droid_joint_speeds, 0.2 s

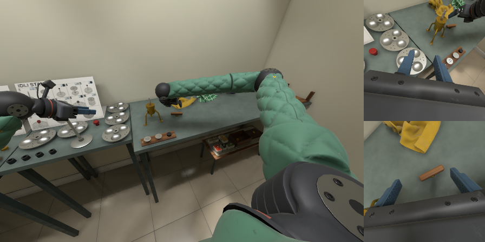R joints 97 57 -103 114 -130 92 105, 799 -386 117, 46 -47 -75, -72 -69 0, 109. L joints 55 40 -40 120 -108 66 4, 758 63 240, 43 -72 -54, -86 -52 0, 43. Torso joints 615. Camera 137 -47 538, 67 -42 -60, -53 -85 0

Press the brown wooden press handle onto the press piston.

[-0.13, 0.32, -0.23, 0.27, -0.88, -0.64, -0.39, 0.01, 0.00, 0.00, 0.00, 0.00, 0.00, 0.00, 0.00, 0.61, 0.003]
